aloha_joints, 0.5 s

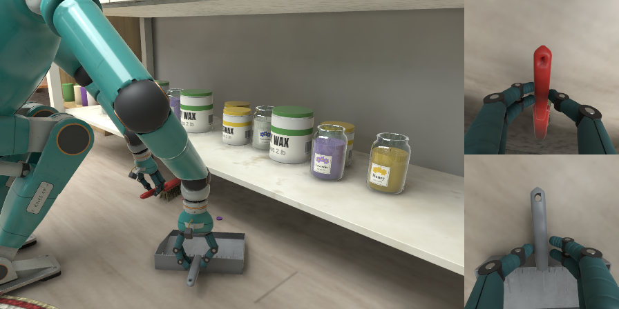R joints 34 61 -33 88 45 -53 -99, 351 -415 60, -5 -4 -100, -65 76 1, 25, tips 0 -22 146, 12 20 147, -12 20 147. L joints 94 24 -97 70 33 -59 23, 511 23 72, 28 6 -96, -28 96 -2, 16, tips 0 17 145, 12 -16 146, -12 -17 147. Torso joints 24. Camera -159 -1048 628, 67 67 -32, 71 -71 2
[1.639, 0.419, -1.691, 1.216, 0.584, -1.034, 0.398, 0.13, 0.000, 0.017, 0.145, 0.012, -0.016, 0.146, -0.012, -0.017, 0.147, 0.598, 1.061, -0.569, 1.539, 0.789, -0.920, -1.727, 0.20, 0.000, -0.022, 0.146, 0.012, 0.020, 0.147, -0.012, 0.020, 0.147, 0.024]

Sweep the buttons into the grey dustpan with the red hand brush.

[1.722, 0.280, -1.796, 1.056, 0.680, -0.893, -0.063, 0.01, 0.000, -0.005, 0.135, 0.012, 0.001, 0.140, -0.012, 0.002, 0.139, 0.638, 1.039, -0.579, 1.530, 0.781, -0.952, -1.718, 0.20, 0.000, -0.022, 0.146, 0.012, 0.021, 0.147, -0.012, 0.021, 0.147, 0.024]
